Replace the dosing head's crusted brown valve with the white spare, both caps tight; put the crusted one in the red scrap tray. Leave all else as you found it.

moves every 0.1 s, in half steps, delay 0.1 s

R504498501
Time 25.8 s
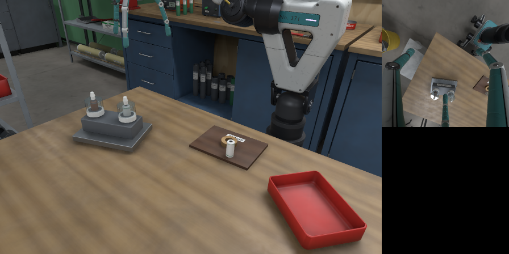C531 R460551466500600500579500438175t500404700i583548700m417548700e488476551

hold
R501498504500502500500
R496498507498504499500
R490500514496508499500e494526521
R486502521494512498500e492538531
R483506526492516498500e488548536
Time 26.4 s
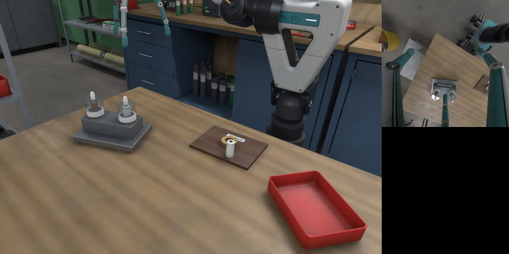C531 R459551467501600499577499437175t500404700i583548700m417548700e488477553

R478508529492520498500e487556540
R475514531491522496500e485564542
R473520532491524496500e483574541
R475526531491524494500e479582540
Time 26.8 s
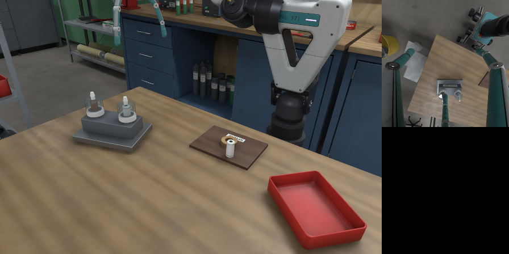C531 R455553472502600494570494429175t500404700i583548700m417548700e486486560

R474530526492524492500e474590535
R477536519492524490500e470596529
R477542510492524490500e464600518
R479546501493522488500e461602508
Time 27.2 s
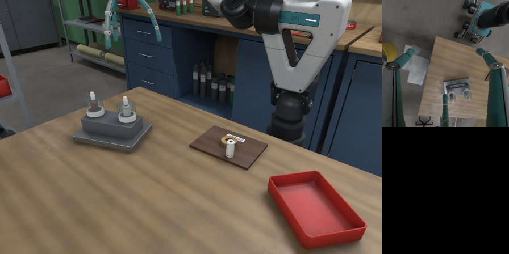C531 R450558476506599487558486420175t500404700i583548700m417548700e482500566

R482548489495520488500e457598497
R483548477497518489500e451598483
R486546465500514492500e448588470
R489540454502512492500e445582459
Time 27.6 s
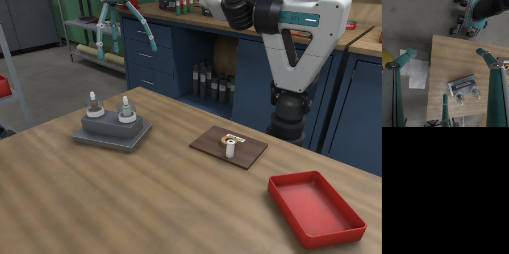C531 R447567475511598482546479414175t500404700i583548700m417548700e475518566

R491534446503510495500e444566446
R493526438505508497500e445556442
R496520437508506500500e447544432
R496512435510506503500e448534429
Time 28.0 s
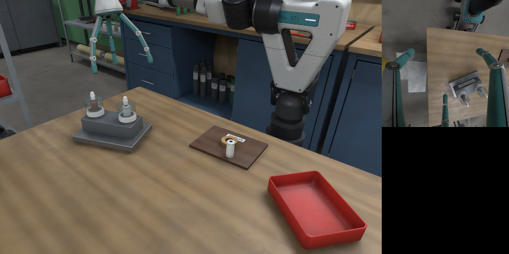C531 R445573466514597483539478411175t500404700i583548700m417548700e465531557

R497506433511506505500
R498498435510506509500e457512427
R497492439512504511500e462494430
R498484446511504513500e471480439
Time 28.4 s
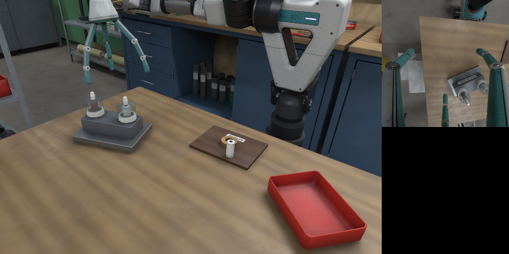C531 R444576455512599488537485408175t500404700i583548700m417548700e456536543

R496480451511504513500e475476444
R499480458509504513500e480480449
R499480465507504512500e484482457
R499482471505504512500e488486466
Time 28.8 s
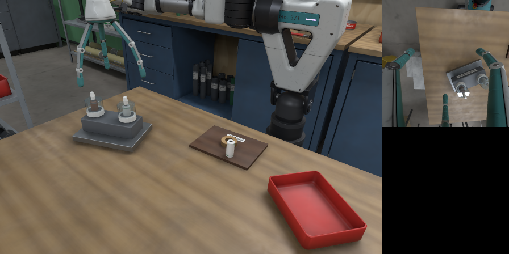C531 R442573447504600495535494407175t500404700i583548700m417548700e451533532

R498482477506502510500e491482471
R500486484504502507500
R501488490
hold
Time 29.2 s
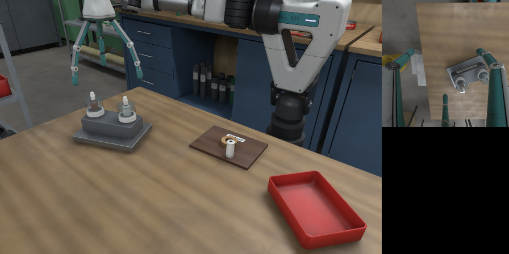C531 R441571442498600498534499406175t500404700i583548700m417548700e449530526

R502496499499500502500
hold
hold
hold
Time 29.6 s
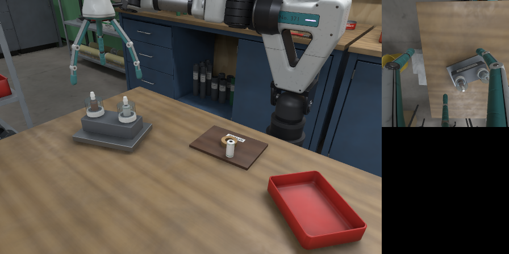C531 R441570442497600499534500406175t500404700i583548700m417548700e449529525

hold
hold
R504496501
R506494502
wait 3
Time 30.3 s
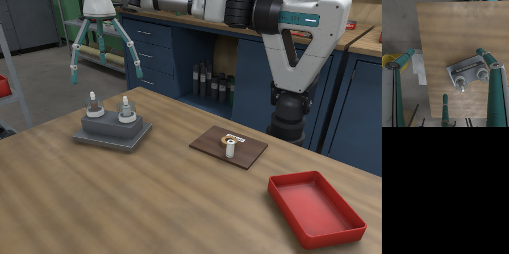C531 R441570442497600499534500406175t500404700i583548700m417548700e449529525

R501494480500504500500t500502500i499499500m501499500
R499490458501510498500t500507500i494497500m506497500
R496486437501518498500t500512500i490494500m510494500
R495484426501522498500t500511500i490495500m510495500
R493484424501524498500t500511500i491495500m509495500e490478429
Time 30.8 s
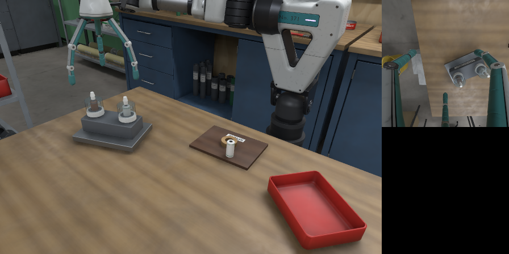C531 R440569436498600499529499404164t500412700i577544700m423544700e448528519

R495486424501526498500t500511500i491495500m509495500e494464434
R495490431501524498500t500511500i491494500m509494500e498462444
R495492439500520500500t500511500i491494500m509494500e500468446
R497498450500514500500t500511500i491494500m509494500
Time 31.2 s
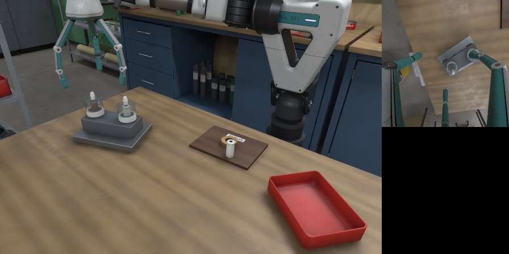C531 R439567423500600500514500401135t500427700i564537700m436537700e446523507

R498504462500510500500t500511500i490495500m510495500
R500504477t500511500i490495500m510495500
Rt500511500i490495500m510495500
Rt500510500i490494500m510494500
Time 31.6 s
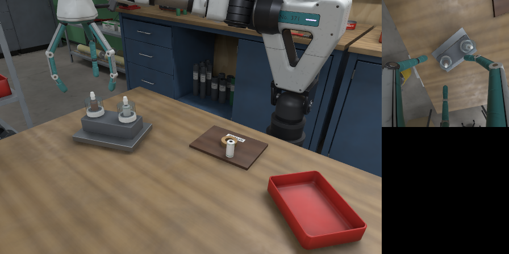C531 R438568416500600501507501400107t500441700i552530700m448530700e446521500

Rt500508499i490494499m510494499
Rt500501500i499499500m501499500
R504502501t500503500i498499500m502499500
R504520499t500508500i494497500m506497500
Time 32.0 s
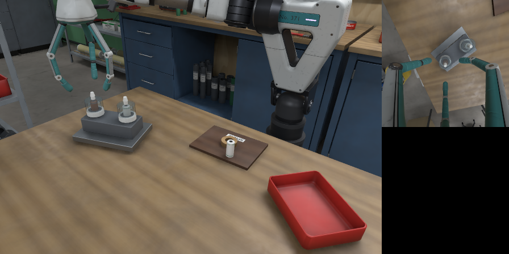C531 R438568415500600500507500400083t500452699i541524699m459524699e446521500

R502542499t500512500i490494500m510494500
R502558499t500512500i490494500m510494500
R502562501500502500500t500505499i493496499m507496499
R504552501t500516496i480488495m520488495
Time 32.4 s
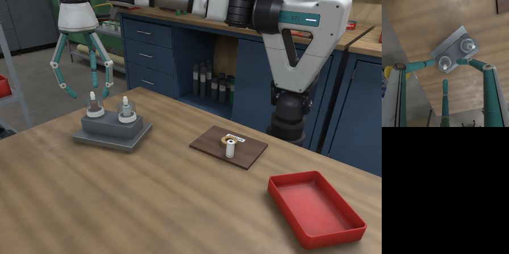C531 R438574415500600500507500400064t500463700i534519700m466519700e446523501

R504540501t500501500i498499500m502499500
R504524501t500507500i492495499m508495499
Rt500494503i508504503m493504503
Rt500496501i505503501
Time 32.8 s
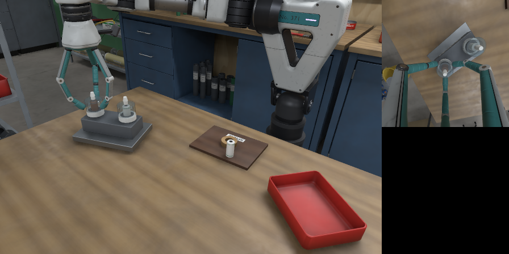C531 R438582415500600500506500400045t500470698i524514698m476514698e446526502

hold
Rm498501500
Rt500503500i497499500m504498499
Rt500505500i496498500m505497499
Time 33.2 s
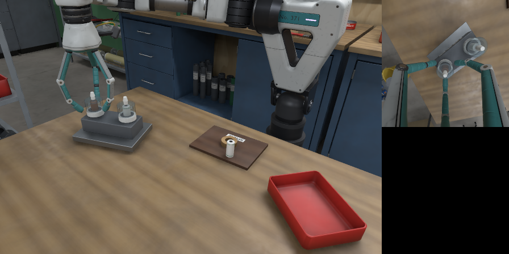C531 R438582415500600500506500400055t500466700i529517699m471517700e446527502

R502498499t500505500
Rt500505500i496498500m504498500
Rt500505500i496498500m504498500
Rt500501500i496498500
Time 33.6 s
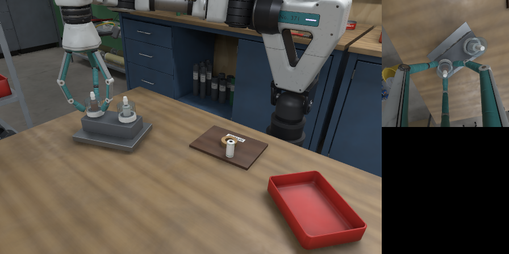C531 R438582415500600500506500400044t500472700i525515699m476514699e446527502

Ri496497500m500500501
Rt500505499i496497499m504498499
Rt500514496i487492496m515491495
Rt500522494i478487492m524486491
R502496501500496500500t500517495i482489493m519489493
R502496501500484500500t500517495i481489493m519489493
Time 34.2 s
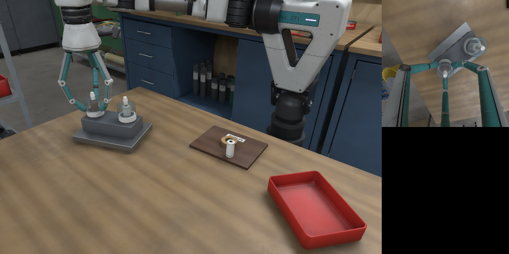C531 R438583415500600500506500400037t500474699i521513699m479512699e446527502

R502496499500468500500t500518495i480488493m521488493
R502496499500448500500t500520494i478485491m524486491
R502496499499430502500t500522493i476482490m528486489
R501496498498410501500t500523493i479480490m531488489
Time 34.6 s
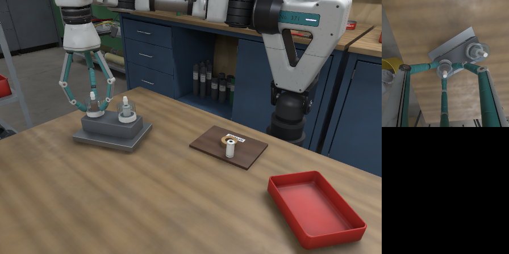C531 R438583415501600501526500404037t500474699i518515699m476509699e446527502

R500494500498392499500i480479491m532490489
R501494498500376500500e500498500
R502494499500366500500i476481490m529487489
R504494499500360500500i473483489m525484489
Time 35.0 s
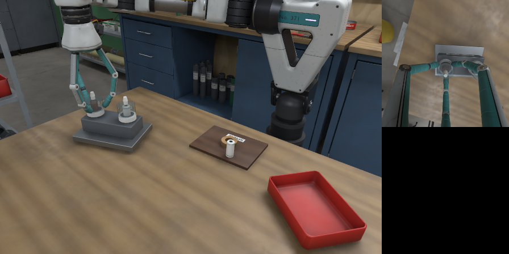C531 R438582415500600500579500439037t500475699i523512699m481514699e446527502

R504496501500358500500i472484489m524483490
R504496501500358500500
R502494501499358502500e500500500
R502494501498360499500
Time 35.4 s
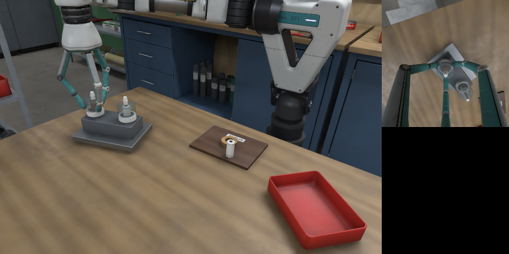C531 R438582415500600500598499518037t500475699i522513699m480513699e446528502

R502494501498360499500
R502496501498360499500t500521494m525482489
R502496501499358502500
R502496499499358502500e500498500
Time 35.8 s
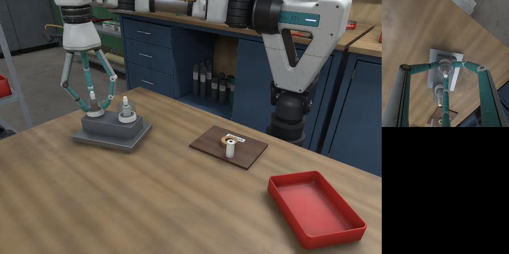C531 R438582415501600500552499586037t500475699i522513699m480513699e446528502

R502496499500358500500
R501494498500358500500
R502494499498358499500
R502494499498358499500
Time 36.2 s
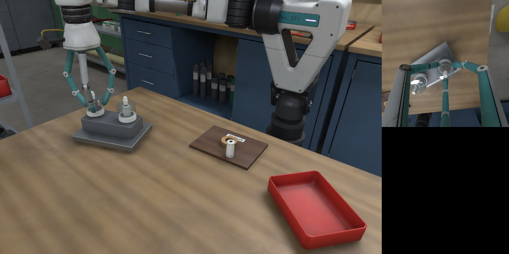C531 R438582415500600501470499595037t500475699i521514699m479513699e446528502

R502494499498360499500
R502496499500360500500m528483489e500500500
R502496499500358500500
R502494499500358500500
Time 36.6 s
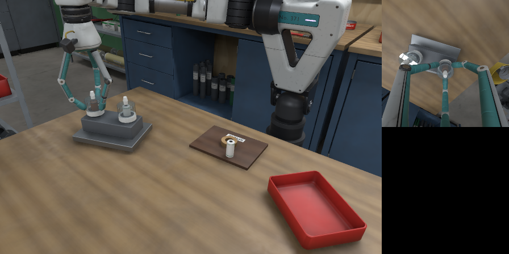C531 R438582415500600500409500541037t500475699i520514699m478512699e445528502

R502494499498358499500
R502496499498360499500
R502496499498358499500e500500500
R504496499500358500500i475482490m528485489
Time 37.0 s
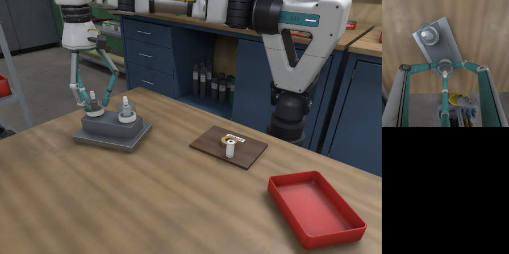C531 R438582415500600500409500459037t500475699i521513699m478512699e445529502

R504494499500366500500
R504496499500406500500
hold
R502496499500484500500
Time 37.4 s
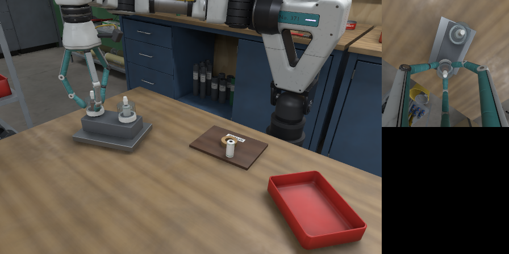C531 R438582415500600500457500409037t500475699i521513699m479512699e445529502

hold
hold
hold
R504496499500504500500t500516496i481487493m521488493
R504496499500510500500t500506499i493495498m507496498
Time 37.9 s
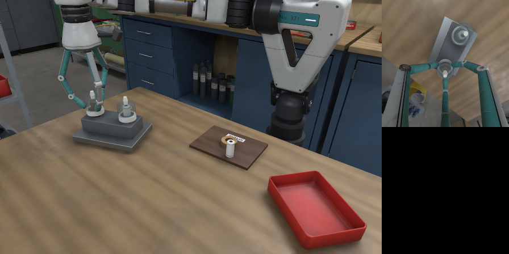C531 R438582415500600500461500408037t500475699i521513699m479512699e445529501

R504496499500516500500t500499500i500501500m499500500
R504496499499526502500t500499500i501501500m499500500
R504496499499550502500t500499500i501501500m499501500
R504496501500578500500t500498500i502501500m499501500
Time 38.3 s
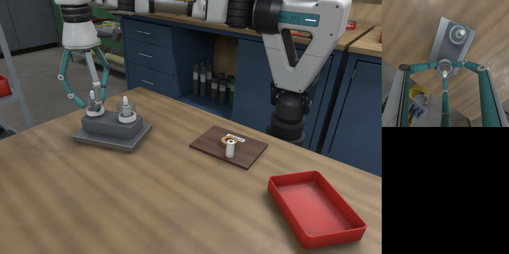C531 R438582415500600500453500412041t500472699i523513699m477513699e445529501

R502498501500608500500t500496500i504503500m495502500e500500506
R502498501500630500500t500495500i504503500m494502500
R502498501500642500500t500498500i503502500
R504496501500648500500m499501500
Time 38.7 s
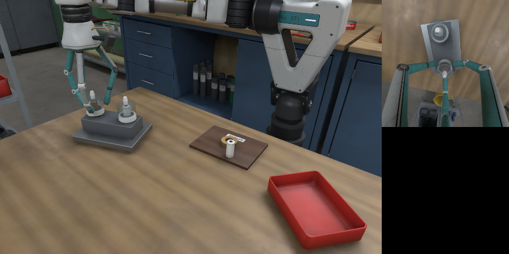C531 R438582415500600500413500451050t500468700i526516699m473516699e445528501

R504498501500650500500i501500500e500498500
R504498501500650500500
R502496501500650500500
R502498501500648500500
